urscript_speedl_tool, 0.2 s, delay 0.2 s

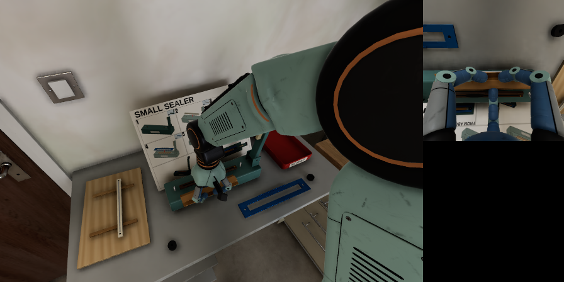R -9 542 315, 0 100 -1, -99 0 11, 24, tips 0 -20 132, 17 8 132, -19 10 133. Base. Camera 635, 0 71 71, 100 0 0

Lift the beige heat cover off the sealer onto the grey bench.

speedl(in_tool([0.139, -0.013, 0.118, 0.00, 0.03, 0.00]), a=5)
rq_move(237)
set_thumb([0.000, 0.000, 0.000])
set_index([0.000, 0.000, 0.000])
set_middle([0.000, 0.000, 0.000])
set_base([0.000, 0.000, 0.00])
